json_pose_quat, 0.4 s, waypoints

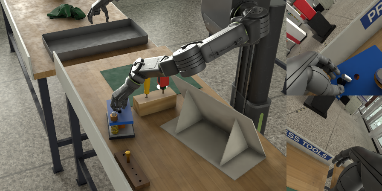R 525 -446 294, 0 0 -100, 99 -10 0, 64, tips 13 1 105, 20 77 105, 5 78 106, -8 34 55, -18 33 50. L 559 46 109, 2 0 -100, -99 -10 -2, 20, tips 12 -23 105, 20 -56 106, 6 -55 105, -8 -33 56, -17 -33 50. Base. Camera 873 1370 1093, -25 -79 -56, -95 31 -1
{"right": {"position": [0.525, -0.446, 0.294], "rotation": [0.003, -0.743, -0.670, 0.000], "gripper": 0.064, "thumb": [0.013, 0.001, 0.105], "index": [0.020, 0.077, 0.105], "middle": [0.005, 0.078, 0.106], "ring": [-0.008, 0.034, 0.055], "little": [-0.018, 0.033, 0.050]}, "left": {"position": [0.559, 0.046, 0.109], "rotation": [0.008, -0.741, 0.671, -0.009], "gripper": 0.020, "thumb": [0.012, -0.023, 0.105], "index": [0.020, -0.056, 0.106], "middle": [0.006, -0.055, 0.105], "ring": [-0.008, -0.033, 0.056], "little": [-0.017, -0.033, 0.050]}, "base": [0.000, 0.000, 0.000]}

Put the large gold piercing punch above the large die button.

{"right": {"ring": [-0.009, 0.034, 0.055], "little": [-0.017, 0.033, 0.049]}, "left": {"position": [0.564, 0.083, 0.169], "rotation": [0.009, -0.770, 0.638, -0.009], "gripper": 0.029, "thumb": [0.012, -0.018, 0.105], "index": [0.020, -0.060, 0.106], "middle": [0.006, -0.060, 0.105]}}
